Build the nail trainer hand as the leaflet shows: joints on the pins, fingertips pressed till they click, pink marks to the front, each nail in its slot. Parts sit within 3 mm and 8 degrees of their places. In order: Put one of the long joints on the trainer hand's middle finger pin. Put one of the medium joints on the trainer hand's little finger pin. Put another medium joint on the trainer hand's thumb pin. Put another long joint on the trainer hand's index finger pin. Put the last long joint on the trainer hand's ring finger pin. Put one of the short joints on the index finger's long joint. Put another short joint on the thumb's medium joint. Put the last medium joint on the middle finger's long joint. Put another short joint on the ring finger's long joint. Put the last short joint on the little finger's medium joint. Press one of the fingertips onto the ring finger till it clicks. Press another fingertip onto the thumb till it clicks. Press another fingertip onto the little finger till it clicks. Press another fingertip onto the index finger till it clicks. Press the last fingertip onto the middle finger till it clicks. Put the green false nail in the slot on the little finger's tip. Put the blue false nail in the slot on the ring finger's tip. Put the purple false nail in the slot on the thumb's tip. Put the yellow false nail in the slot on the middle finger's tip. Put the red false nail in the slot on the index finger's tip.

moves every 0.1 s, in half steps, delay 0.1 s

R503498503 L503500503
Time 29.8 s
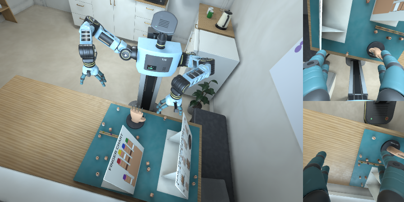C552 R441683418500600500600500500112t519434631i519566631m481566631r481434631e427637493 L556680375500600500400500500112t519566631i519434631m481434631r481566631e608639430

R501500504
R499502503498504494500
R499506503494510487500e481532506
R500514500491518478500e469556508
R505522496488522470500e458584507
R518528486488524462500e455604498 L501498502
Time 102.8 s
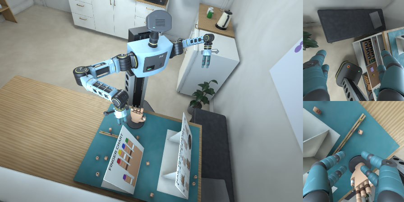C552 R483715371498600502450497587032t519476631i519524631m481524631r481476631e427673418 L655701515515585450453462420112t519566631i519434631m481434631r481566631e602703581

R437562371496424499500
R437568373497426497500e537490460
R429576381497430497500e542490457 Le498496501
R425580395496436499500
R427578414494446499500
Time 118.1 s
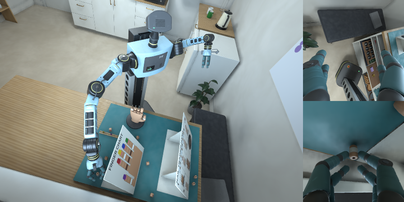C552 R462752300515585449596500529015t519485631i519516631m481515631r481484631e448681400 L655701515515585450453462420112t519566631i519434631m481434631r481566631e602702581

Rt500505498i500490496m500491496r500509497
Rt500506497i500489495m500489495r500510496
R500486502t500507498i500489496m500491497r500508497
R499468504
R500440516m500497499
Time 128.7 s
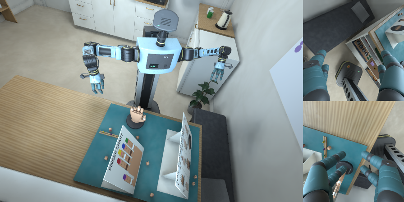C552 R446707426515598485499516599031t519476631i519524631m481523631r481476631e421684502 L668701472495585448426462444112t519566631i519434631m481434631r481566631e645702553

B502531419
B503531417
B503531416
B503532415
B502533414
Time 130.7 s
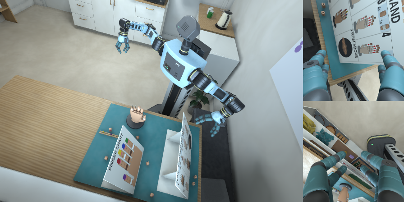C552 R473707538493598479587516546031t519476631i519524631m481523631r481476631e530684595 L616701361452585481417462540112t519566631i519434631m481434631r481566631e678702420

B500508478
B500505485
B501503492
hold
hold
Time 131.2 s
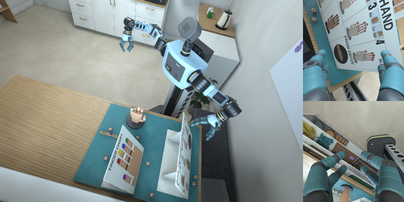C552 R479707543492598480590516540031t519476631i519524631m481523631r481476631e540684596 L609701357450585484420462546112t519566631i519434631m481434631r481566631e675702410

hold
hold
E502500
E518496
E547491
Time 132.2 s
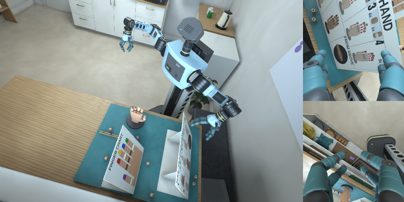C552 R479707543492598480590516540031t519476631i519524631m481523631r481476631e540684596 L609701357450585484420462546112t519566631i519434631m481434631r481566631e675702410

E565487
hold
hold
hold
hold
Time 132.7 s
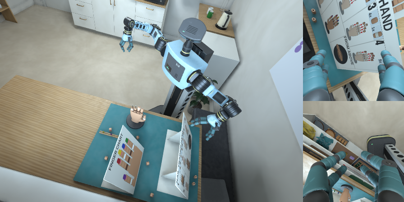C552 R479707543492598480590516540031t519476631i519524631m481523631r481476631e540684596 L609701357450585484420462546112t519566631i519434631m481434631r481566631e675702410

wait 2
L501488483501488497500t500497500i500504500m500504500r500496500
L504474463499474494500t500488500i500512500m500512500r500488500
L505468430500452488500t500488500i500512500m500512500r500488500
L506470399500432484500t500489500i500511500m500511500r500489500e492438428
L507484375503412482500t500489500i500511500m500511500r500489500e483430417
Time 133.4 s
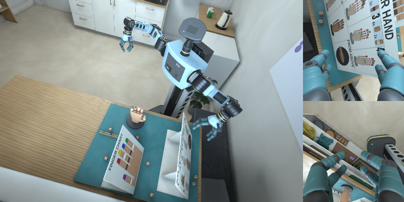C552 R479707543492598480590516540031t519476631i519524631m481523631r481476631e540684596 L609698351455587478413464535097t519556631i519443631m481443631r481557631e675698406

L507502363506400478500t500489500i500511500m500511500r500489500e472426410
L507528366508394479500t500489500i500511500m500511500r500489500e462430411
L505552374510392478500t500489500i500511500m500511500r500489500e452442415
L503572387512392481500t500489500i500511500m500511500r500489500
L504586397513392483500t500489500i500511500m500511500r500489500
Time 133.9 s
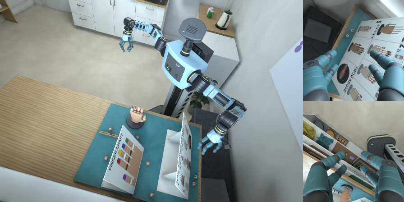C552 R479707543492598480590516540031t519476631i519524631m481523631r481476631e540684596 L612700324490593466408478468067t519541631i519458631m481458631r481542631e669683387

L502600406513392487500t500488500i500512500m500512500r500488500
L504608412514392489500t500495500i500512500m500512500r500488500
L502616417515396494500t500494500i500505500m500505500r500495500
L501618423514400496500i500505500m500505500r500494500
L500610433511414498500t500493498i500508498m500508498r500492498
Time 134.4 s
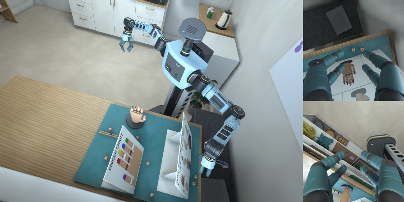C552 R479707543492598480590516540031t519476631i519524631m481523631r481476631e540684596 L612721304520597484456494410038t519528631i519473632m481473632r481527632e651675371

L500594444506430499500t500499499i500502499m500502499r500498499
L501572458503454501500i500501500m500501500r500499500
L502552471498474501500t500502501
L503530485
hold
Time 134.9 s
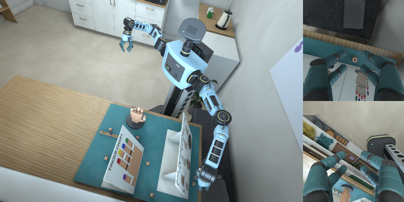C552 R479707543492598480590516540031t519476631i519524631m481523631r481476631e540684596 L612740293524597502502501400032t519524631i519476631m481476631r481524631e629676362

hold
hold
hold
L499516503
L500534504
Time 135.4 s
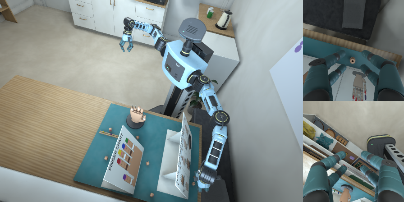C552 R479707543492598480590516540031t519476631i519524631m481523631r481476631e540684596 L612742292524597501503500400033t519525631i519476631m481476631r481524631e628676361

L500550504
L502556503
L501552502
L501542502
L501526502
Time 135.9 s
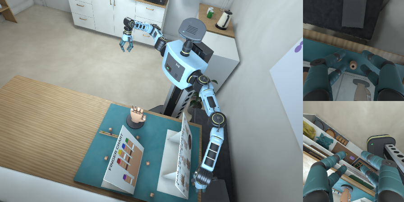C552 R479707543492598480590516540031t519476631i519524631m481523631r481476631e540684596 L612753292524597501503500400033t519525631i519476631m481476631r481524631e626680361

hold
hold
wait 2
Lt500488500i500512500m500512500r500488500
Lt500496499i500505499m500505499r500495499
Lt500496500i500504500m500504500r500496500
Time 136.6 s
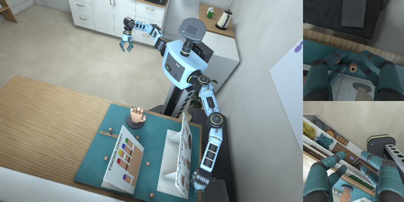C552 R479707543492598480590516540031t519476631i519524631m481523631r481476631e540684596 L612755292524597501503500400029t519523631i519477631m481477631r481522631e624681361

Lt500494500i500506500m500506500r500494500
Lt500496500i500505500m500505500r500495500
Lt500495500i500505500m500505500r500495500
Lt500499499i500503498m500504498r500496498
Lt500496498i500507497m500509496r500491496
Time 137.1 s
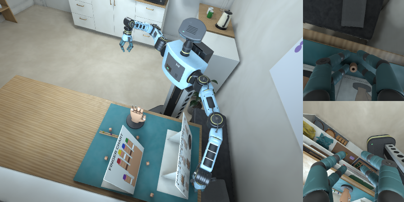C552 R479707543492598480590516540031t519476631i519524631m481523631r481476631e540684596 L612755292524597501503500400011t519514631i519487631m481484632r481515632e624681361

L501486502500504500500t500495497i500509496m500512495r500488495
L500462500500510500500
L497426499501522502500
L495392499501538502500t500499500
L487364498501554502500
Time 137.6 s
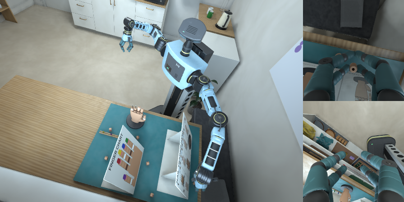C552 R479707543492598480590516540031t519476631i519524631m481523631r481476631e540684596 L612748292524597499495500400000t519509628i519494628m481485631r481514631e627679361

L477348497501566502500
L465342500501574502500
L452342505501580502500
L437344512503584501500e489460502
L423350520503586501500
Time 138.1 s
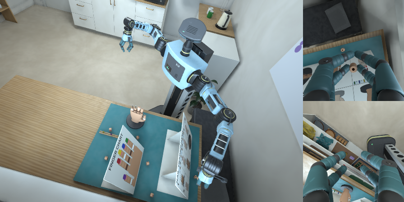C552 R479707543492598480590516540031t519476631i519524631m481523631r481476631e540684596 L605716291518598488448500415000t519509629i519495628m481485631r481514631e634672363

L409360531503588501500
L397372542502590499500
L386388558502592499500
L377406575500592500500
L376426592503594501500
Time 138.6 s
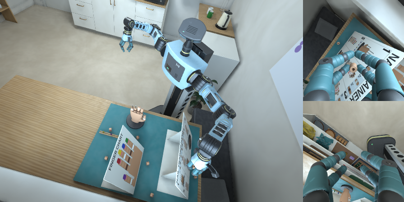C552 R479707543492598480590516540031t519476631i519524631m481523631r481476631e540684596 L584689299508598481407501464000t519509629i519495628m481485631r481514631e628663362

L376446608503594501500
L379464622503596501500
L384482634501596502500e487488501
L391496641501596502500
L395506645503594501500
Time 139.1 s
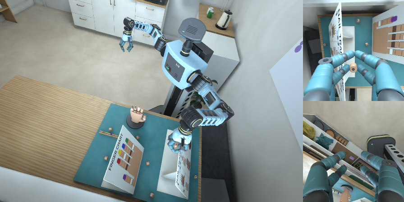C552 R479707543492598480590515540031t519476631i519524631m481523631r481476631e540684596 L558680322494598479405501532000t519509629i519495628m481485631r481514631e623660362

L400516650503594501500
L404524652504592502500
L408530652502592503500
L411534652502590503500e453496500
L414540653502588503500e443494501
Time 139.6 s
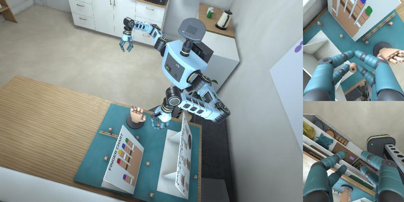C552 R479707543492598480590516540031t519476631i519524631m481523631r481476631e540684596 L536684353483598487446502584000t519509629i519495628m481485631r481514631e617659362

L414544653504586502500e435496504
L414548649504582502500e421500507
L413552644505580504500e412504512
L415552631505572504500
L422550616505564504500
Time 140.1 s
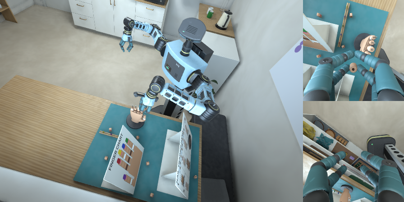C552 R479707543492598480590516540031t519476631i519524631m481523631r481476631e540684596 L517693385478598500504501600000t519509629i519495628m481485631r481514631e603658363

L436544591502550503500
L453538565502536503500
L472528540502522503500
L488516519
L497506506
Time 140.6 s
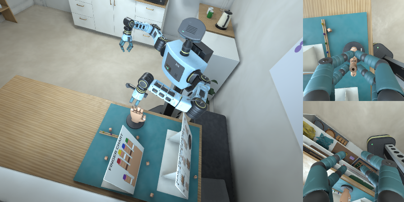C552 R479707544492598480590516540031t519476631i519524631m481523631r481476631e540684596 L506701401478597507534500594000t519509629i519495628m481485631r481514631e588660367

hold
hold
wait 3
L505500497
hold
hold
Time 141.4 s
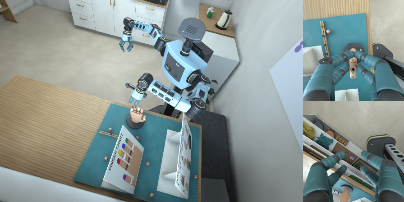C552 R479707543492598480590516540031t519476631i519524631m481523631r481476631e540684596 L505702401477597508534500594000t519509629i519495628m481485631r481514631e587661367

hold
L503508501498500501500
L503516501
L503522501497500499500
L503526498
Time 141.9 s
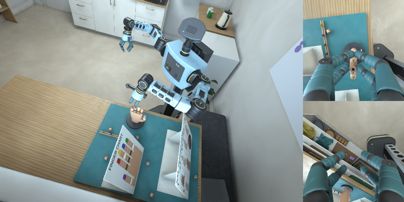C552 R479707543492598480590516540031t519476631i519524631m481523631r481476631e540684596 L505704401477597507534501594000t519509629i519495628m481485631r481514631e588661367

L502532499498500501500
L502538499
L504538500
L504536500
L504524500
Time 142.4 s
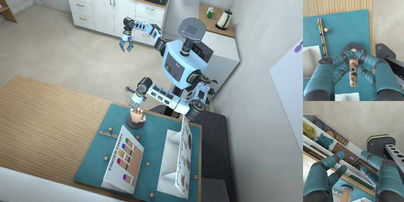C552 R479707543492598480590516540031t519476631i519524631m481523631r481476631e540684596 L505711401477597507534502594000t519509629i519495628m481485631r481514631e588664366

hold
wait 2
Lt500501500i500499500m500509496r500491496
Lt500506501i500492502m500502498r500499498
Lt500513502i500484503m500494500r500507500
Lt500514502i500483503m500491500r500510500
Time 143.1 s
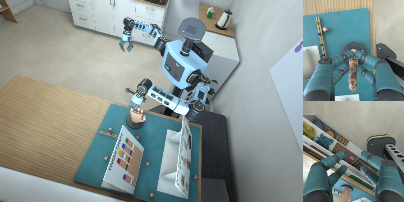C552 R479707544492598480590516540031t519476631i519524631m481523631r481476631e540684596 L505713401477597507534502594001t519510629i519493628m481485631r481514630e588665366

Lm500491501r500510501
Lr500506501
Lm500498500r500502500
hold
L502490499
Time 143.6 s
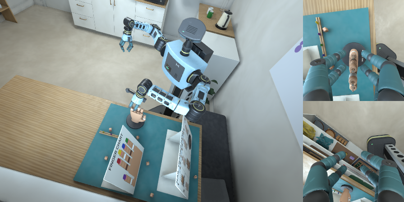C552 R479707543492598480590516540031t519476631i519524631m481523631r481476631e540684596 L505713401477597507534502594031t519524631i519477631m481476631r481524631e588665366

L502474499
L503456501
L504444500
L504442500
L504450500e497474506
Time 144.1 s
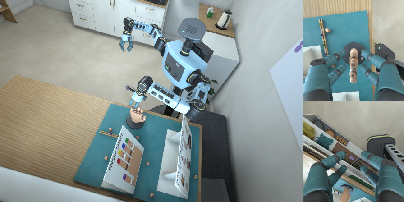C552 R479707543492598480590516540031t519476631i519524631m481523631r481476631e540684596 L505706401477597507534502594032t519524631i519476631m481476631r481524631e588663366

L503466501
hold
hold
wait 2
R504494500 L503494498
R503484501e497488499 L503484498e498486501
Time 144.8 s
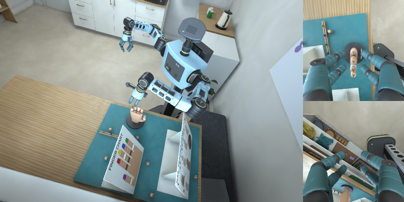C552 R479707543492598480590516540031t519476631i519524631m481523631r481476631e540684596 L505701401477597507534502594032t519524631i519476631m481476631r481524631e587660367

R502470499e497470499 L503470501e498470501
R502452499e497454499 L503454501e498454501
R503438498e496444500 L503440501e498444501
R504432500e495442499 L503434498e498442501
R504434500e496440500 L503434498e498442501
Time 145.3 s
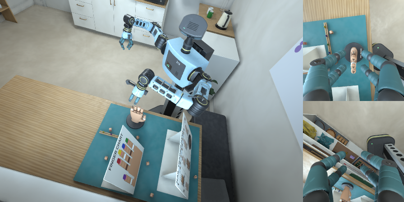C552 R479700543492598480590516540031t519476631i519524631m481523631r481476631e540677596 L505694401477597507534502594032t519524631i519476631m481476631r481524631e587653367

R502440499e497444499 L503440498e498446501
R502444499e497444499 L503442501e498444501
R502444499e500444500 L503444501e498444501
R504444500e500442500 L503444501e500444500
R504444500e500444500 L503444498e500446500
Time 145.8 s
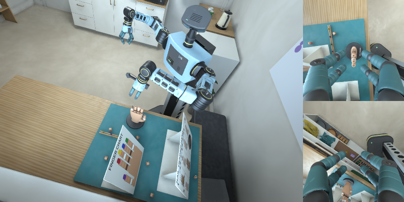C552 R479687543492598480590516540031t519476631i519524631m481523631r481476631e539665596 L505681401477597507534502594032t519524631i519476631m481476631r481524631e587641367

R504448500e500446500 L503448498e500448500
R503456498e503450501 L503458498e500452500
R502472499e503462501 L504474500e500466500
hold
R503496501
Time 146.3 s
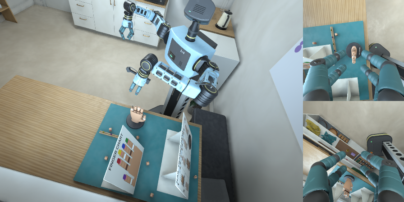C552 R479677543492598480590516540031t519476631i519524631m481523631r481476631e540654596 L505671401477597507534502594032t519524631i519476631m481476631r481524631e588630367

hold
hold
L518496487
L538496470
L569500448
L593508429501498497500
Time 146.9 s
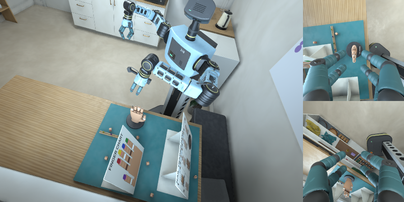C552 R479677544492598480590515540031t519476631i519524631m481523631r481476631e540654596 L507670399477597506534502594032t519524631i519476631m481476631r481524631e590630366

L612514415500492496500
L623520409500488493500
L628520406500484493500
L628522406499482491500e626522500
L628520406498480489500
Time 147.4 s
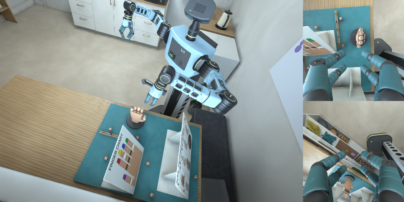C552 R479677543492598480590516540031t519476631i519524631m481523631r481476631e540654596 L529673382478597505529501596032t519524631i519476631m481476631r481524631e614636361

L627520404498480489500
L627520404498480489500
L629520403498478489500
L629520403500478488500
L626522402500478488500
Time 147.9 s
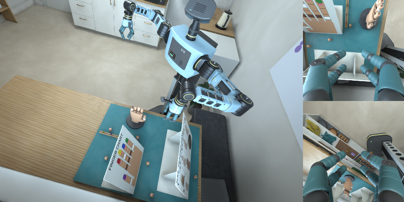C552 R479677543492598480590515540031t519476631i519524631m481523631r481476631e540653596 L556678362483599502515500599032t519524631i519476631m481476631r481524631e639641365

L623528402500478488500
L619536402498476489500
L615552404499476491500e548516534
L609564405499476491500e537516531
L600582410499478491500e527514521
